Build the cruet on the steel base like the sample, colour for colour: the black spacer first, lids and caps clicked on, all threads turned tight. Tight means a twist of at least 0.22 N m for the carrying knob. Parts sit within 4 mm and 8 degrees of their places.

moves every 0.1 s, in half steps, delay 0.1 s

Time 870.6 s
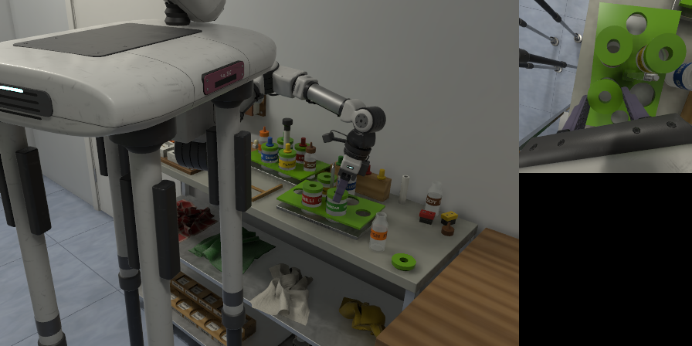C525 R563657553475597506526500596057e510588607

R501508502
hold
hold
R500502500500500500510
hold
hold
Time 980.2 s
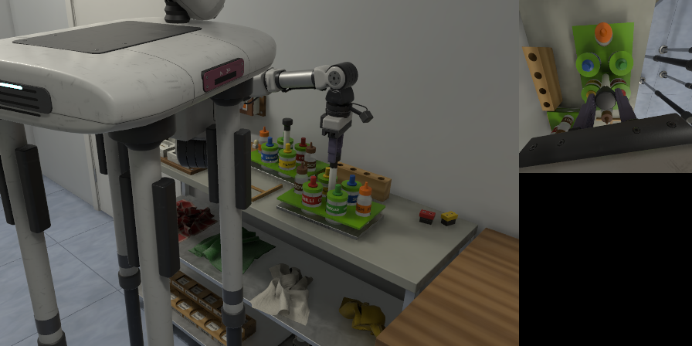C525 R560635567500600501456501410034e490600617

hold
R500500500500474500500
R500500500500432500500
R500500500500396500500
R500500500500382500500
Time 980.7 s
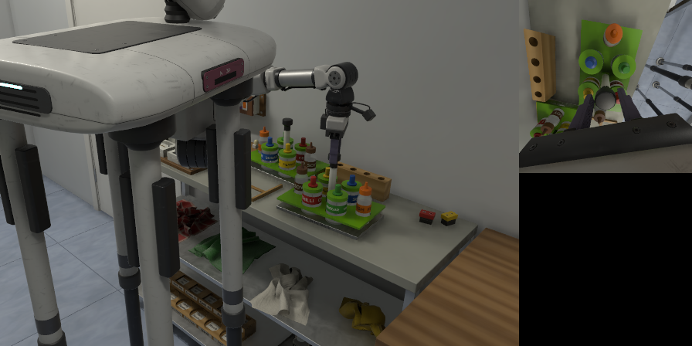C525 R560635567500600500483500401043e489598617

R500500500500380500500
R500500500500380500500
R500500500500380500500e481450489
R500500500500380500500
R500500500500380500500
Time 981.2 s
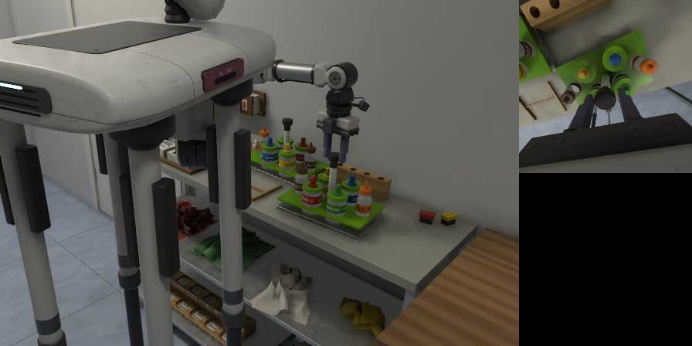C525 R560635567500600500576500435043e485587615

R500500500500380500500e494482495
R498500501500380500500e495488496
R500500500497382500500e500508503
R500498500500380500500e497494500
R500500500500380500500e501506502
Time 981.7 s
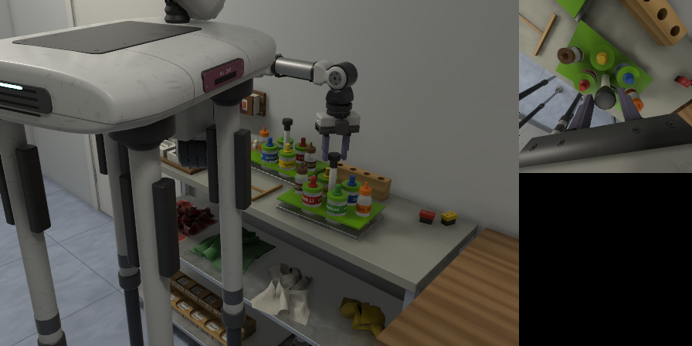C525 R560635567500600500595500531043e483581613

R500500500501380502500e501504502
R500502500500382500500e502510503
R500500500500380500500e500500500
R500500500500380500500e498500501
R500500500500380500500e499498498
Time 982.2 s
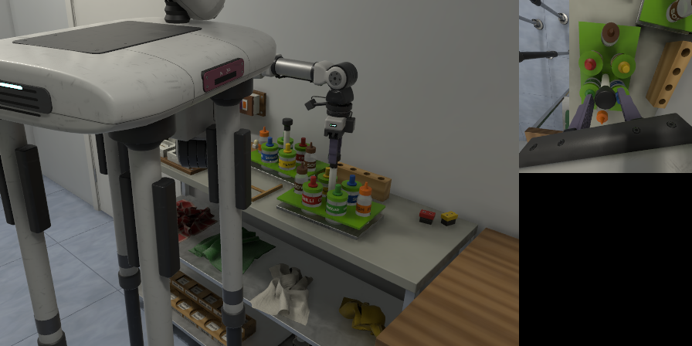C525 R560635567500600500522500598043e484582613

R500500500500380500500e500500500
R500500500500380500500e499498498
R500498500500380500500e500498500
R500500500500380500500e499496498
R500500500500380500500e500500500
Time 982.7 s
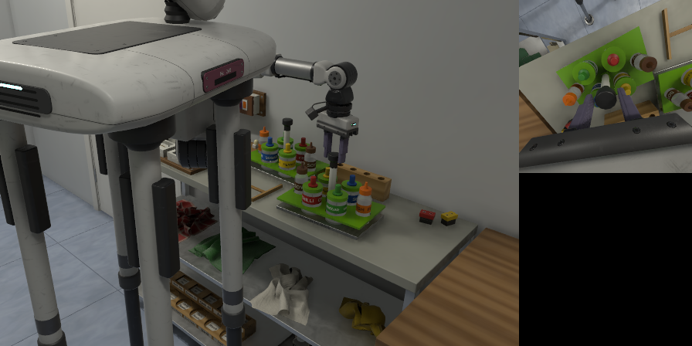C525 R560635567500600500428500569043e483582613

R500502500498380501500e500500500
R500500500498382501500e500500500
R500500500501380502500e500482493
R500500500501380502500e499488496
R500498500500404500500e499496498
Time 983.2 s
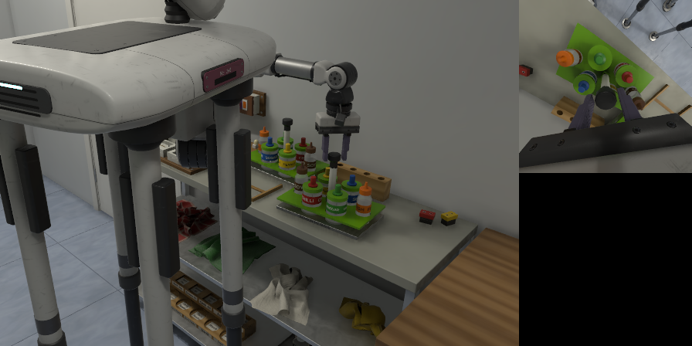C525 R560635567500600500404500474043e483581613

R500500500500450500500
R500500500500484500500
hold
R500500500500500500460
R500500500500502500460
R500500500500502500460
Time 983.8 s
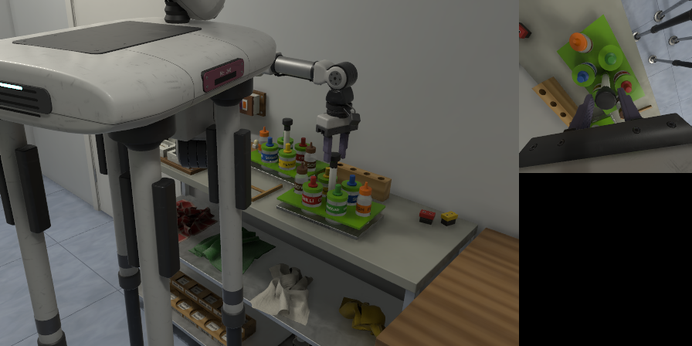C525 R560635567500600500417500444043e483580612

hold
hold
R500500500500500500465
hold
hold
R500500500500524500500
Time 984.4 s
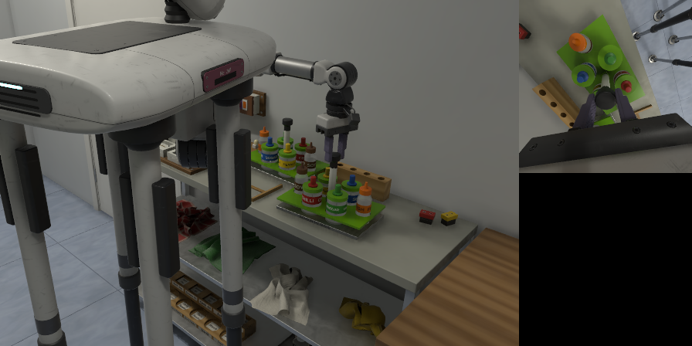C525 R560635567500600500417500444034e483580612

R500500500500568500500
R500500500500604500500e514548515
R500500500500618500500
R500500500500620500500
R500500500499620498500
